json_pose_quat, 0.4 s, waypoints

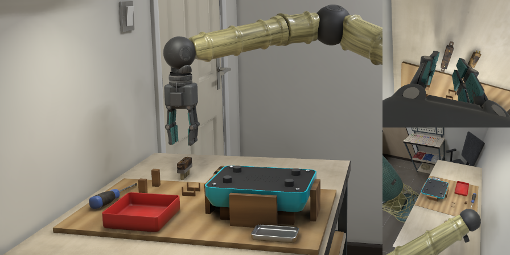R 849 -246 965, 0 0 -100, -100 5 0, 42. Base. Camera 394 1362 1339, 25 -95 -20, -97 -25 -4
{"arm": {"position": [0.849, -0.246, 0.965], "rotation": [0.001, -0.690, 0.724, -0.002], "gripper": 0.042}, "base": [0.000, 0.000, 0.000]}

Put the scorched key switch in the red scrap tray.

{"arm": {"position": [0.848, -0.245, 0.949], "gripper": 0.035}}
